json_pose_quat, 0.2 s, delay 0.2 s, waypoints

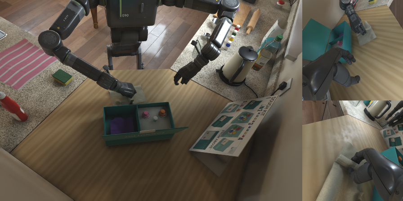R 424 -83 12, 0 3 -100, -10 99 3, 5, tips 17 43 118, 23 64 123, 6 63 122, -10 40 63, -21 39 56. L 453 214 142, -1 0 -100, -29 96 0, 44, tips 15 -17 124, 24 -76 126, 6 -76 125, -10 -40 66, -22 -39 59. Base. Camera 1045 -199 988, -49 22 -85, 22 97 12
{"right": {"position": [0.424, -0.083, 0.012], "rotation": [0.001, -0.049, 0.999, 0.017], "gripper": 0.005, "thumb": [0.017, 0.043, 0.118], "index": [0.023, 0.064, 0.123], "middle": [0.006, 0.063, 0.122], "ring": [-0.010, 0.040, 0.063], "little": [-0.021, 0.039, 0.056]}, "left": {"position": [0.453, 0.214, 0.142], "rotation": [0.003, 0.149, -0.989, 0.000], "gripper": 0.044, "thumb": [0.015, -0.017, 0.124], "index": [0.024, -0.076, 0.126], "middle": [0.006, -0.076, 0.125], "ring": [-0.010, -0.040, 0.066], "little": [-0.022, -0.039, 0.059]}, "base": [0.000, 0.000, 0.000]}

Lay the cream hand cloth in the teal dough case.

{"right": {"position": [0.423, -0.087, 0.011], "rotation": [0.002, -0.050, 0.999, 0.014], "gripper": 0.013, "thumb": [0.016, 0.034, 0.122], "index": [0.023, 0.066, 0.123], "middle": [0.006, 0.066, 0.124], "ring": [-0.010, 0.040, 0.062], "little": [-0.021, 0.039, 0.058]}, "left": {"position": [0.452, 0.213, 0.143], "rotation": [0.003, 0.149, -0.989, 0.004], "gripper": 0.043, "thumb": [0.015, -0.018, 0.124], "little": [-0.021, -0.039, 0.059]}, "base": [0.001, 0.000, 0.000]}
